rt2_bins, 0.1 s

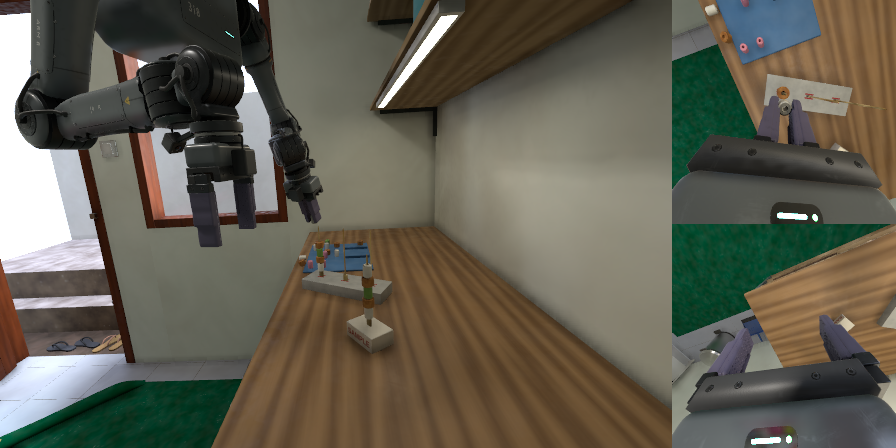R 239 -290 298, 0 0 -100, 0 100 0, 94. L 239 153 227, 13 35 -93, 94 -35 0, 17. Base. Camera 488 -696 394, -20 96 -21, 98 20 -6

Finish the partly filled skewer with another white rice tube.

0 128 128 128 128 128 128 0 129 131 127 128 128 128 213 128 128 128
